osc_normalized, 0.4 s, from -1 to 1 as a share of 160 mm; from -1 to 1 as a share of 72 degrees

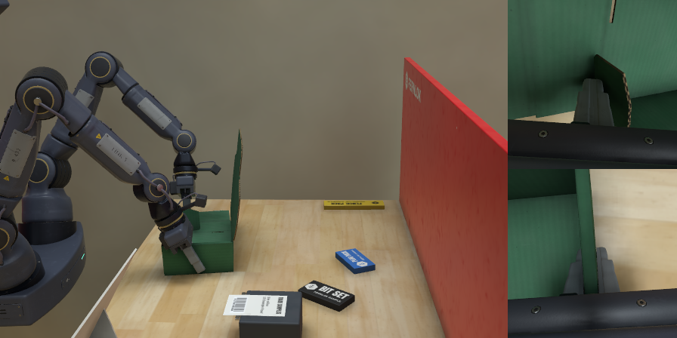R 521 -153 21, 43 2 -90, 5 -100 0, 9. L 467 114 30, 2 -42 -91, 6 -90 42, 0. Base. Camera 665 -1451 649, 0 96 -29, 100 -1 -4

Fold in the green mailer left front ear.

[0.000, 0.000, 0.000, 0.000, 0.000, 0.000, 1.00, -0.109, -0.356, 0.001, 0.000, 0.000, 0.000, 0.99, 0.000, 0.000, 0.000]
